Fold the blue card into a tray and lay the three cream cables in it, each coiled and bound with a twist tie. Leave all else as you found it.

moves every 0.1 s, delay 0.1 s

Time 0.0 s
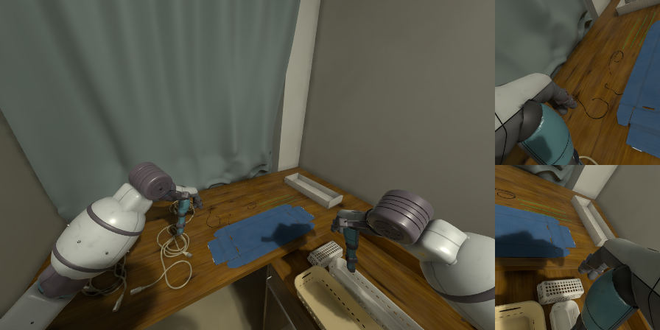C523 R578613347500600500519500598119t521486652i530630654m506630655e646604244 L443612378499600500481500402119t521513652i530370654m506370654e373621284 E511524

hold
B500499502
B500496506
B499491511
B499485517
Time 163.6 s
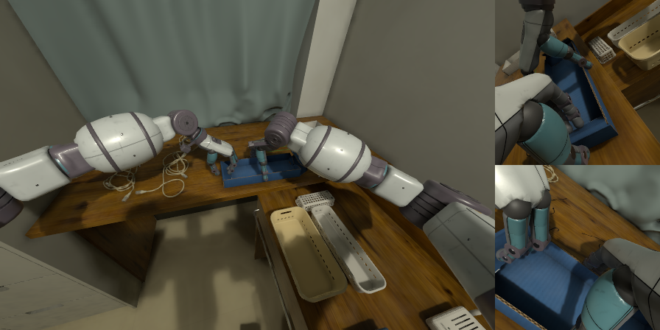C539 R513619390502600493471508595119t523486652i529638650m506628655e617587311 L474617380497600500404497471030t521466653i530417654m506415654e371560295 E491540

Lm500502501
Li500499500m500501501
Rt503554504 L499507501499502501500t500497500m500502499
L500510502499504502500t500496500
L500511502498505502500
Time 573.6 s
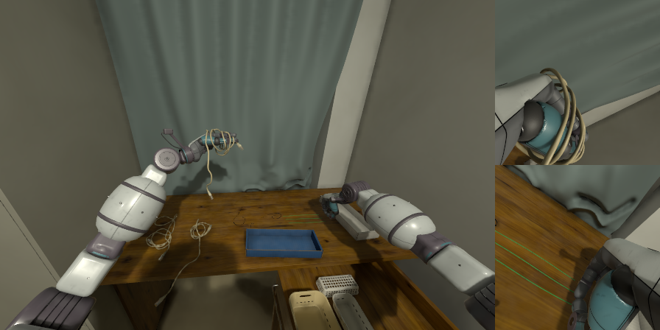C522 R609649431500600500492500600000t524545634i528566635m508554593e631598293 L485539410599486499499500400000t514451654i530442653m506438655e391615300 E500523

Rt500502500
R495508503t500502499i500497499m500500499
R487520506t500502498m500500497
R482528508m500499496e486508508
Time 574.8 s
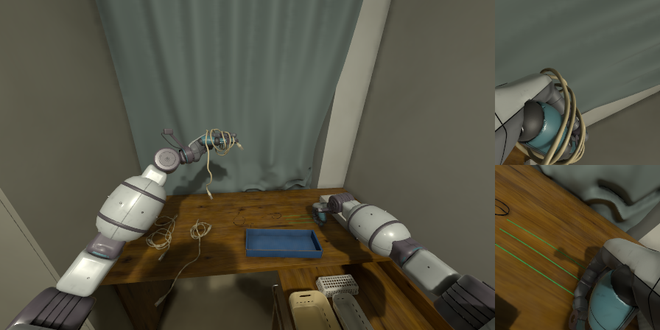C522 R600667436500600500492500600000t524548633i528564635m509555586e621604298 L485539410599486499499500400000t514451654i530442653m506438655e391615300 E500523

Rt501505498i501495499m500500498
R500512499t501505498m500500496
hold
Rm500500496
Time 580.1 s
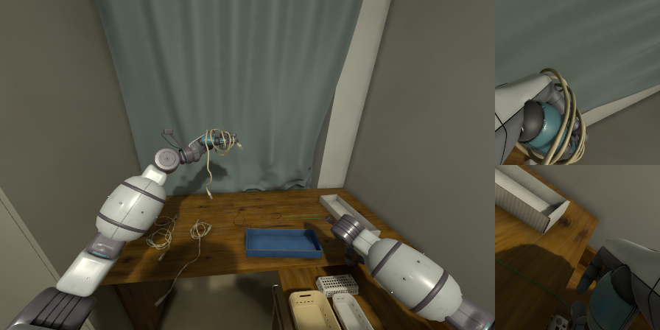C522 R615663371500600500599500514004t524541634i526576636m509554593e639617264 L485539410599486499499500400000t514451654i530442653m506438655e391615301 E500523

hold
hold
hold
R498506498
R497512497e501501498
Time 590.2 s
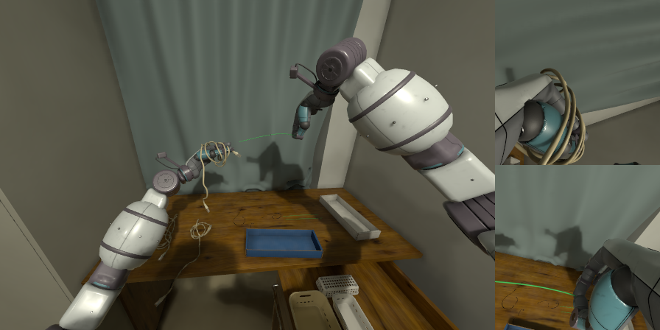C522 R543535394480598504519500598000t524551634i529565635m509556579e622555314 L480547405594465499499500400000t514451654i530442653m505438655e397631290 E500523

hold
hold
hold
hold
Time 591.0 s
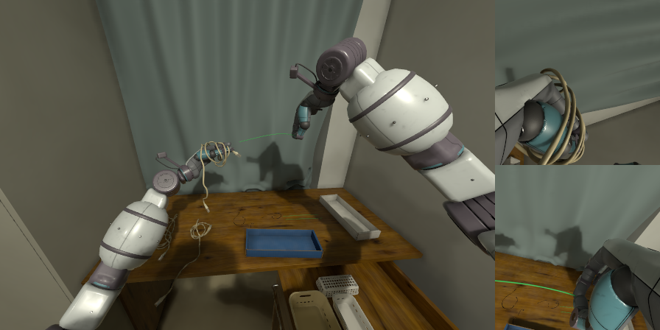C522 R543535394480598504519500598000t524551634i529565635m509556579e622555314 L480547405594465499499500400000t514451654i530442653m505438655e397631290 E500523

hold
R500502499500501500500e505494497 L500500500500500502500
R500504499500502500500e507491495 L500499500500500503500
R500504498500503499500e506491496 L500498500500500503500
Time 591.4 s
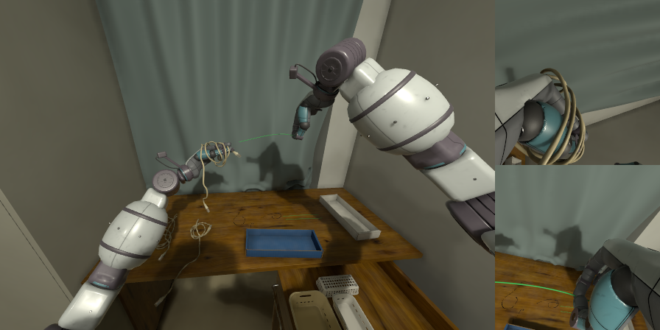C522 R543535394480598504520500598000t524551634i529565635m509556579e622554313 L480547405594467499499500400000t514451654i530442653m505438655e397630290 E500523

R499504498500503499500e504492497 L500498500500500503500
R499505499500503499500e503496498 L500500500500500504500
R499504499500503500500 L500499500500500504500
R499505499499503500500 L501500500500500503500
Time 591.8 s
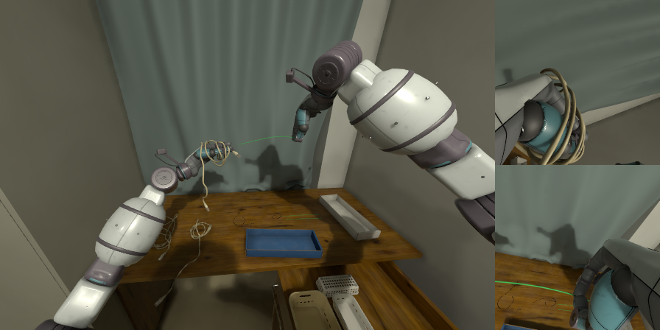C522 R543537394481598505524499597000t524551634i529565635m509556579e624551312 L480546405596471499499500400000t514451654i530442653m505438655e394628291 E500523

R499506499499503499500 L501500500500500503500
R500505499500503499500e501496499 L501499500500500503500
R500505498500503499500e504493497 L500499500500500504500
R500504498500503499500e504491497 L500499500500500504500
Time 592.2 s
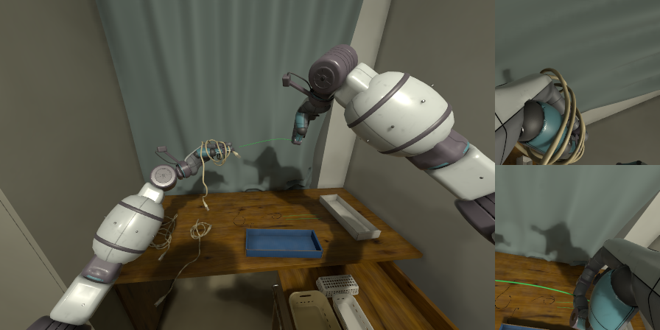C522 R543540393482598505528500596000t524551634i529565635m509556579e624551312 L481547405597476499499500400000t514451654i530442653m505438655e392626291 E500523

R499504498500502499500e503492498 L500499500500500503500
R499504499500502499500e501495499 L501499500500500503500
R499505499499503499500e500499500 L501500500500500503500
R499504499500503500500 L501499500500500504500
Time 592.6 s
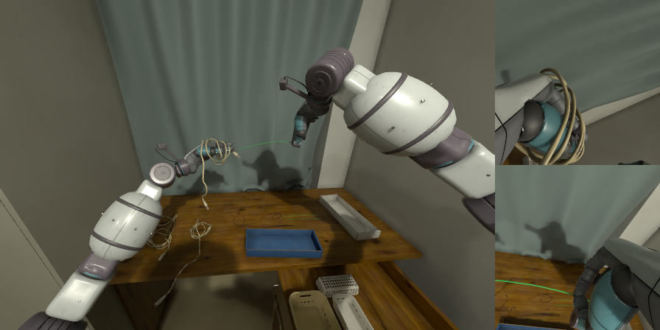C522 R542541392484599505532500595000t524551634i529565635m509556579e626548311 L481547405598480499499500400000t514451654i530442653m505438655e390624292 E500523

R499505499500503499500 L501500500500500504500
R499505498500503499500e500497500 L500498500500500503500
R499504498499503499500e502493498 L500499500500500503500
Re502495498 L500500500
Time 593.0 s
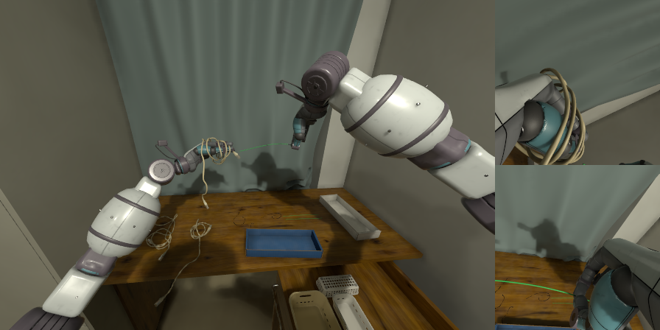C522 R542543392485599506535500594000t524551634i529565635m509556579e625548311 L481546405599484499499500400000t514451654i530442653m505438655e388621293 E500523

R500501500
hold
hold
hold
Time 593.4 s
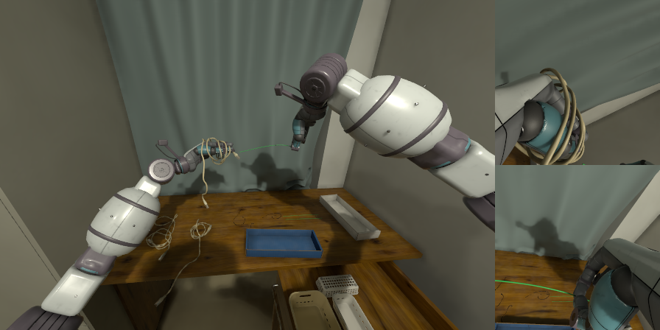C522 R542544392486599505537500593000t524551634i529565635m509556579e626547311 L481547405599486499499500400000t514451654i530442653m505438655e388621294 E500523

hold
hold
hold
R497503501
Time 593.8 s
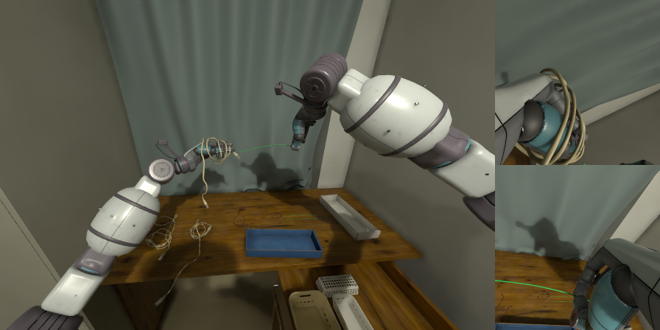C522 R542544392486599505537500593000t524551634i529565635m509556579e626546311 L481547405599486499499500400000t514451654i530442653m505438655e388621294 E500523

R494506503
R492508504
R491506504
R490505503
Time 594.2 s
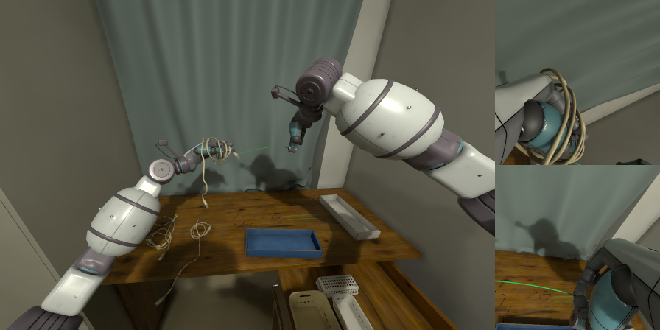C522 R540546393486599505537500593000t524551634i529565635m509556579e624547312 L482547405599486499499500400000t514451654i530442653m505438655e388621293 E500523

R489504502
R488503502
R487502502
R487503502
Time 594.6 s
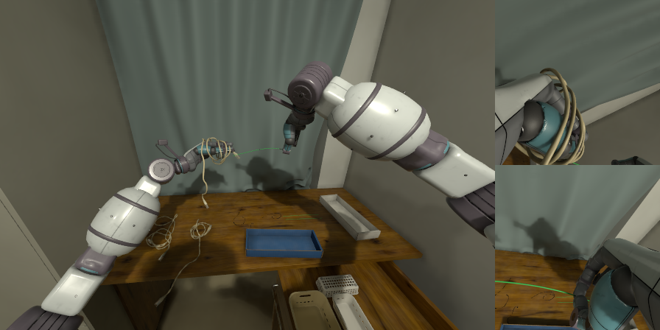C522 R535548394486599505537500593000t524551634i529565635m509556579e621548314 L482547405599486499499500400000t514451654i530442653m505438655e388621294 E500523

R487503502501500500500
R487503502
R487502502
R487502503e491497506
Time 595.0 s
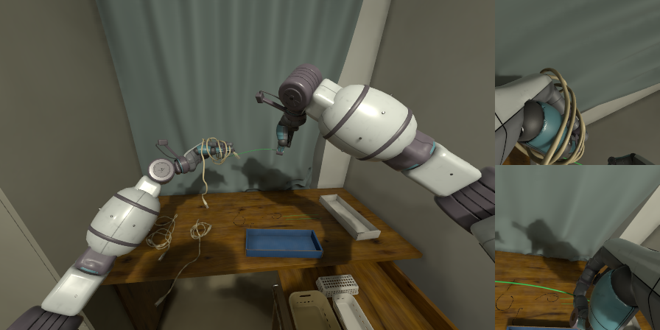C522 R529549395486599506537500593000t524551634i529565635m509556579e618548317 L482547405599486499499500400000t514451654i530442653m505438655e388621294 E500523

R486502503e491497506
R486502502e491498506
R487503502
R488503502
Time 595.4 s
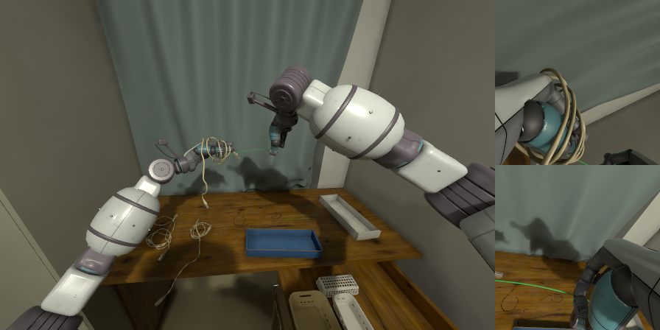C522 R524550396486599506537500593000t524551634i529565635m509556579e614547319 L482546405599486499499500400000t514451654i530442653m505438655e388620293 E500523

R488503502
R487503502
R487503502
R486503501
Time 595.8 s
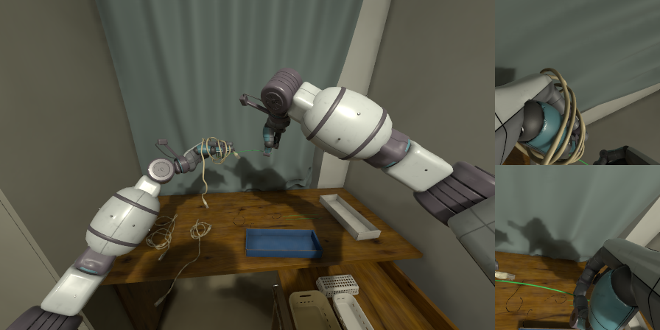C522 R518551397486599506537500593000t524551634i529565635m509556579e610548321 L482546405599486499499500400000t514451654i530442653m505438655e388620293 E500523

R488503501
R493502501
hold
hold
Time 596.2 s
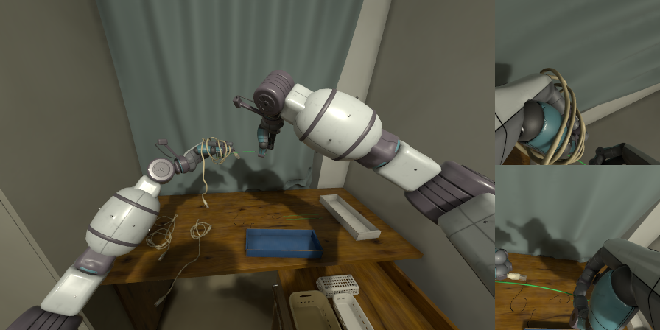C522 R514552397486599506537500593000t524551634i529565635m509556579e606548323 L482546405599486499499500400000t514451654i530442653m505438655e388620293 E500523

hold
hold
R499500500
hold
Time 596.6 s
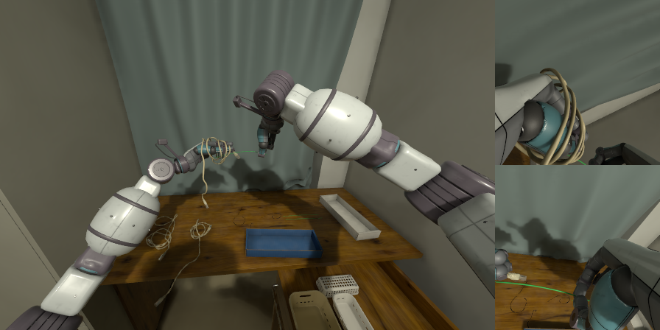C522 R515552397486599506537500593000t524551634i529565635m509556579e606548323 L481546405599486499499500400000t514451654i530442653m505438655e388620293 E500523

hold
hold
hold
R496498500499500499500e497491501 L500500500500500499500
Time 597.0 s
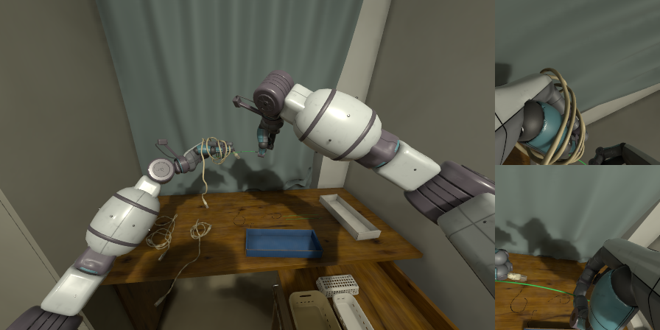C522 R514552397486599506537500593000t524551634i529565635m509556579e606548323 L481546405599486499499500400000t514451654i530442653m505438655e388620293 E500523

R491495500499500498500e494483502 L500501500500500497500
R488494500499500497500e491480503 L500501500500500496500
R488495501499500497500e491482503 L499502500500500496500
R489496501499500497500e490483503 L500500500500500496500
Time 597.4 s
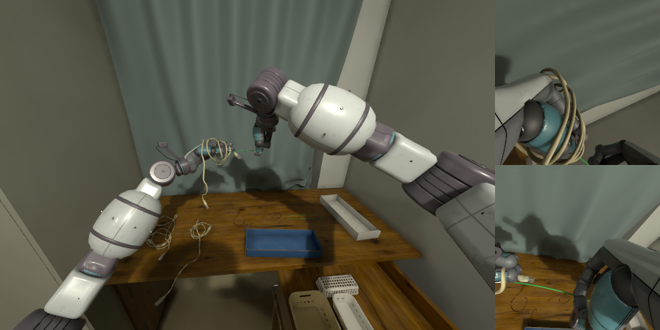C522 R511551398489599505537500593000t524551634i529565635m509556579e604543324 L482547405598482499499500400000t514451654i530442653m505438655e389622293 E500523

R488496501499500498500e489483503 L501500500500500496500
R487497501499500498500e489483503 L501501500500500496500
R487498502499500498500e488484503 L500502500500500496500
R486499502499500497500e487485503 L500501500500500497500
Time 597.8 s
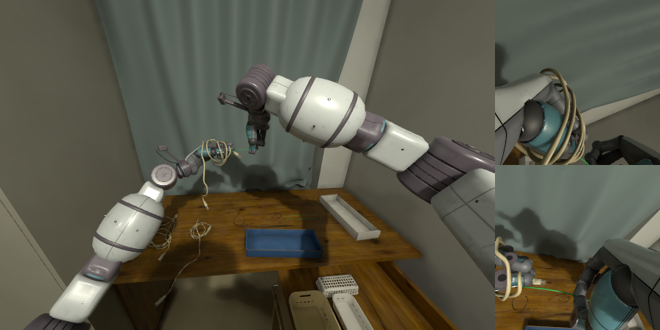C522 R506549398492600503537500593000t524551634i529565635m509556579e599536326 L482547405597476499499500400000t514451654i530442653m505438655e392625292 E500523

R486499502e487485503 L500499500500500497500
R487501502499500498500e488487503
R487502502e488489503 L500500500500500499500
R486501502500500499500e487491503
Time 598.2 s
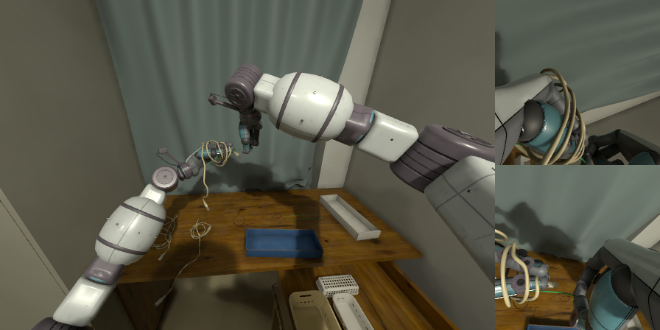C522 R500549399495600501537500593000t524551634i529565635m509556579e594529327 L482547405596473499499500400000t514451654i530442653m505438655e394627291 E500523

R488503502500500499500
R492503500
hold
hold
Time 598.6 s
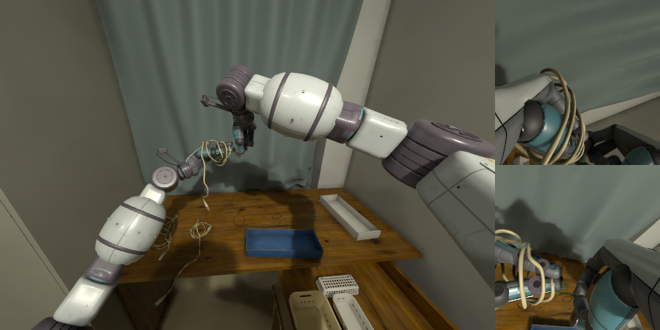C522 R496550399497600501537500593000t524551634i529565635m509556579e590527328 L482547405596473499499500400000t514451654i530442653m505438655e394627291 E500523

R501500500 L501500499
hold
hold
hold
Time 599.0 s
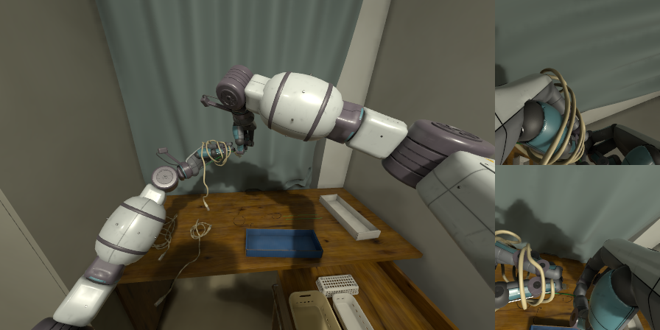C522 R496550399496600501537500593000t524551634i529565635m509556579e589527328 L482547405596473499499500400000t514451654i530442653m505438655e394627291 E500523

hold
hold
hold
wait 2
R507505498500499505500
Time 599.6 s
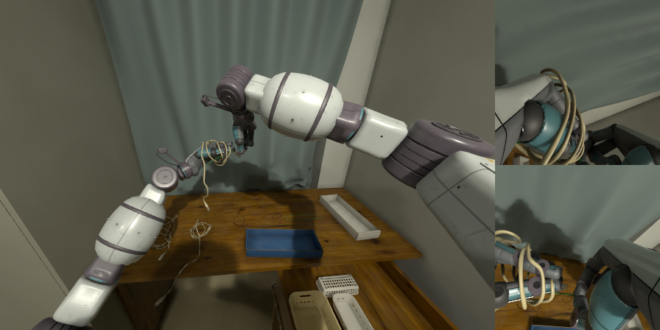C522 R496550399496600501537500593000t524551634i529565635m509556579e590527328 L482547405596473499499500400000t514451654i530442653m505438655e394627291 E500523

R513511496499498510500 L499500500500500501500
R516516496499498513500 L501500500500500502500
R511518498500498515500 L502498500500500503500
R505520499500498517500
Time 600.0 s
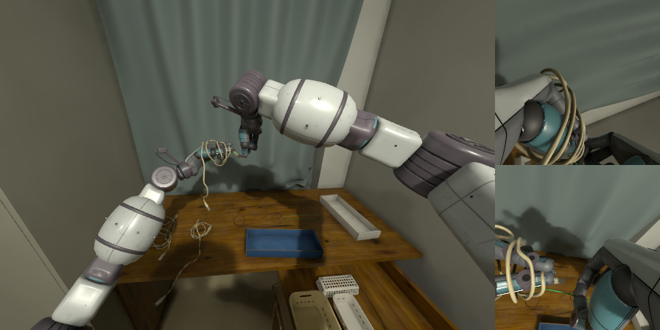C522 R499553398488599501535504594000t524551634i529565635m509556579e598534326 L481547405596473499499500400000t514451654i530442653m505438655e393627291 E500523

R501522500500498518500e528532489 L498499500500500502500
R499521501501498518500 L499500500500500502500
R498520502501498517500 L500499500500500502500
R496520503501498517500 L501500500500500502500
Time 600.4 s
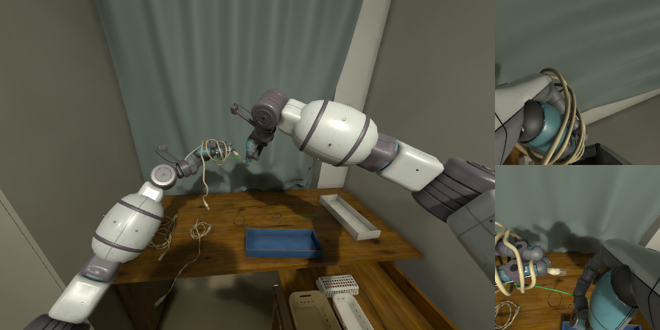C522 R500561398465594501531511595000t524551634i529565635m509556579e610547321 L481547405597477499499500400000t514451654i530442653m505438655e391625292 E500523

R495520504501498517500 L500500500500500502500
R493519504501498516500 L500500500500500502500
R491519505502498516500 L499500500500500502500
R488517505502498516500 L500499500500500502500
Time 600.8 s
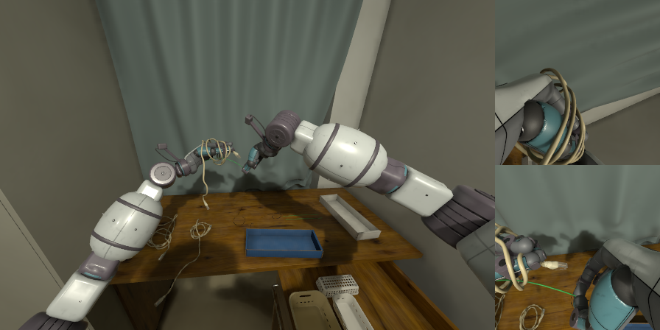C522 R497570400442581501524516596000t524551633i529565635m509556579e616561317 L481547405598480499499500400000t514451654i530442653m505438655e390624292 E500523

R488517504502498516500e507529490 L500500500500500502500
R488515505502498517500e505528490 L500499500500500502500
R487515505502499517500 L499499500500500502500
R485515505502499517500
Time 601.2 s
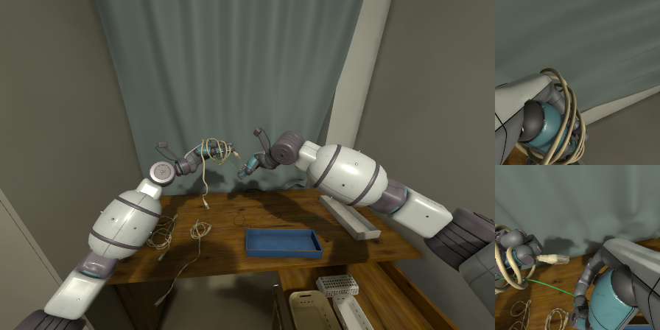C522 R491576402425566501517518597000t524551633i529565635m509556579e618573314 L482547405598482499499500400000t514451654i530442653m505438655e389622293 E500523

R484513504502499517500 L500500500500500501500
R483511504502499517500 L500500500500500502500
R482510504501500518500
R482509504500500519500 L500500500500500501500
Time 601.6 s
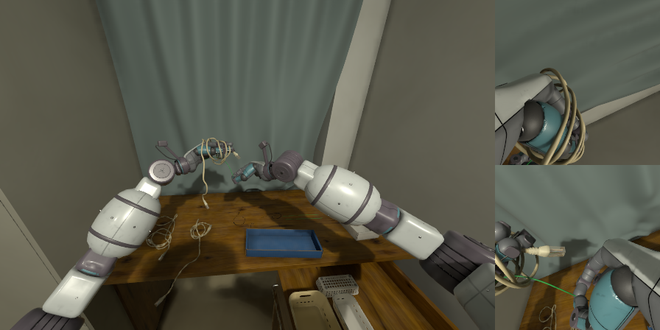C522 R484580404411546500510519598000t524551633i529565635m509556579e617586310 L481547405599485499499500400000t514451654i530441653m505438655e388621293 E500523

R481508503500500519500e488531494
R481505502501501519500e486530494 L500499500500500501500
R480504502500501519500
R480503501500500520500
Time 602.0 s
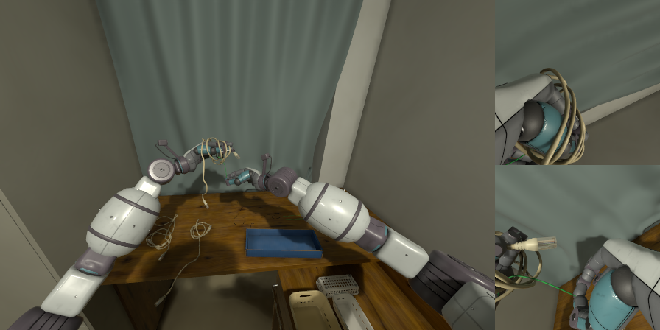C522 R476582405402522501505520598000t524551633i529565635m509556579e612599308 L481547405599486499499500400000t514451654i530441653m505438655e388621293 E500523

R480501501500500520500
R480500501500501520500
R481497502500501520500
R482496501500500520500
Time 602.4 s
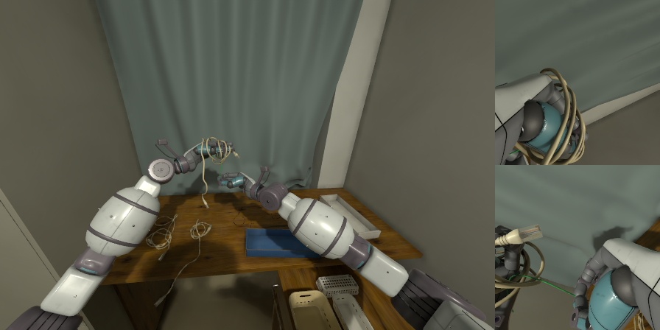C522 R467581406400494501499521598000t524551633i529565635m509556579e603612305 L481546405599486499499500400000t514451654i530441653m505438655e387620293 E500523

R484494501500500520500
R485492500500501520500
R485492500500501520500
R485490500500500520500
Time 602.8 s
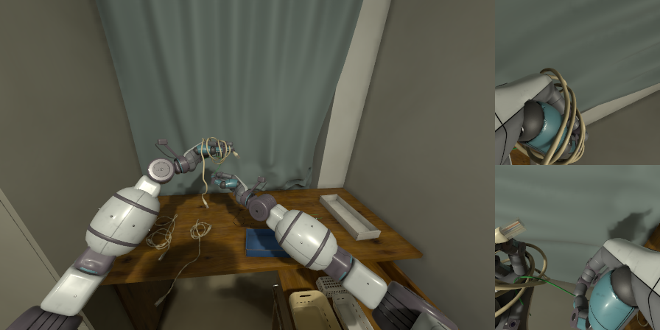C522 R461578406406466501494520598000t524551633i529565635m509556579e592621304 L481546405599486499499500400000t514451654i530441653m505438655e387620293 E500523

R487488501500500520500
R488487501500500520500e475507504
R489488501500500518500e472510502 L500501500
R492492500500500511500e481507501
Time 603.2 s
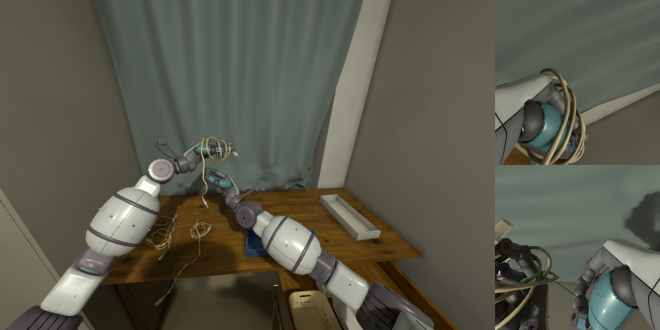C522 R456572406419441500488517598000t524551633i529565635m509556579e583623306 L481546405599486499499500400000t514451654i530441653m505438655e387620293 E500523

Re492502500
R501501500499501501500
hold
hold
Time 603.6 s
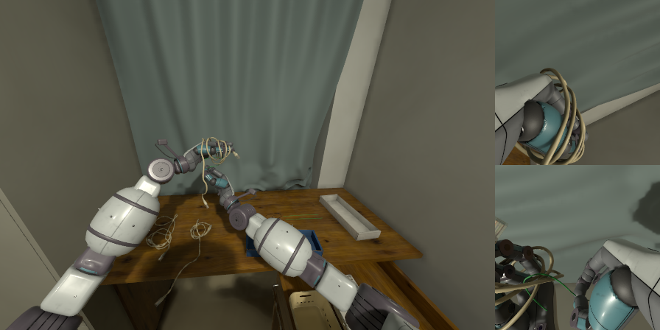C522 R454569406425433500487515598000t523551633i529565635m509556579e578625306 L481546405599486499499500400000t514451654i530441653m505438655e388620293 E500523

hold
hold
hold
R500499500500500501500
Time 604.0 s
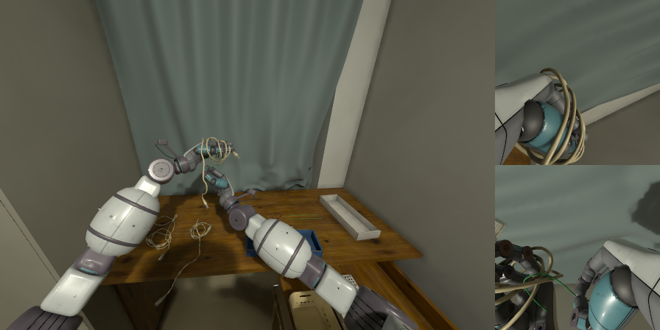C522 R454569406426433501487516598000t523551633i529565635m509556579e578626305 L481547405599486499499500400000t514451654i530441653m505438655e388620293 E500523

R500495499501500506500
R498491498502501512500
R497490498502502515500
R497491498501502514500e479507499
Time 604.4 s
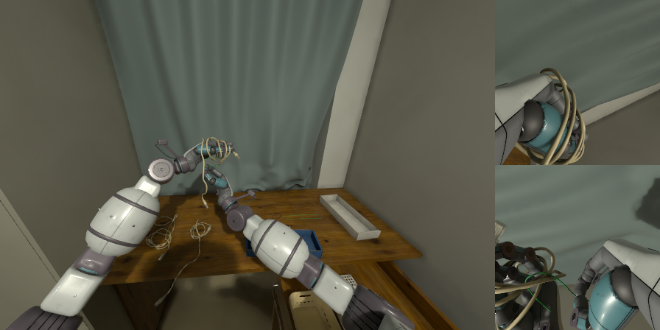C522 R454567406431427501486513598000t523551633i529565635m509556579e575626306 L481547405599486499499500400000t514451654i530441653m505438655e387620293 E500523

R501498499501501503500e498501499
R505506499500500490500e517497499
R509510500500500483500e527495497
R509511500500500481500e527494497
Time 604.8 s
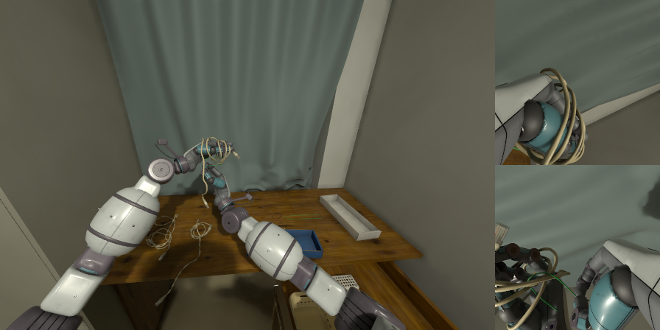C522 R454565406437422500487511599000t523551633i529565635m509556579e574628305 L481547405599486499499500400000t514451654i530441653m505438655e388620293 E500523

R508510499500500481500e525494497
R507511499500500481500e523496497
R508510500500500481500e519498496
R510507500500500482500e516498496
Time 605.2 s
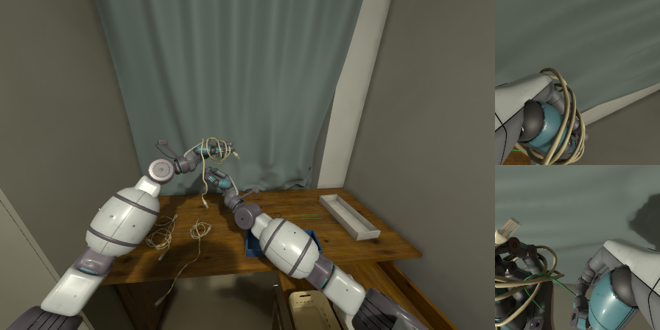C522 R457572406417444501491515599000t523551633i529565635m509556579e583626304 L481547405599486499499500400000t514451654i530441653m505438655e387621293 E500523

R512507500500500482500e517495497
R513508500500500481500e520491499
R515506500500500481500e522486502
R515504500500499481500e524481505
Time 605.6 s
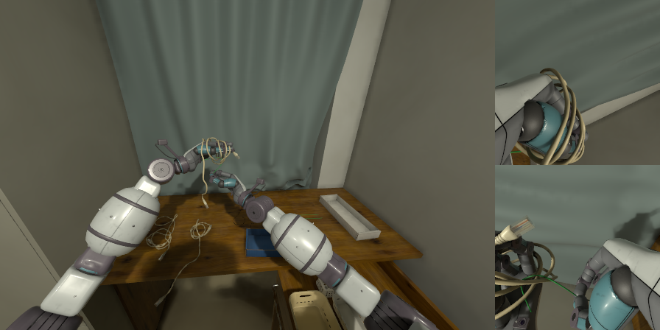C522 R460576406407464501495517598000t523551633i529565635m509556579e590625302 L481547405599486499499500400000t514451654i530441653m505438655e387621293 E500523

R515505500500499481500e525478506
R514502500501500481500e524474508
R514501500500500481500e523471509
R514500499500500481500
